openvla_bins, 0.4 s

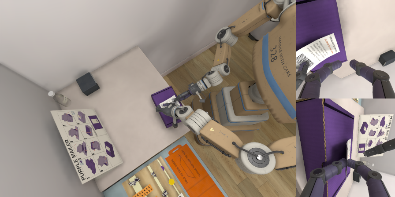R 161 13 920, -79 51 33, -45 -13 -89, 0, tips 0 -4 145, 0 8 146. L 76 40 874, -37 -14 92, -91 23 -34, 15, tips 0 16 146, 0 -16 146. Base. Camera 971, -7 -33 -94

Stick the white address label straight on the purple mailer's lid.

128 128 128 128 128 128 1 128 128 128 128 128 128 129 128 132 128 128 128 31 128 128 128 128 128 128 128 128 128
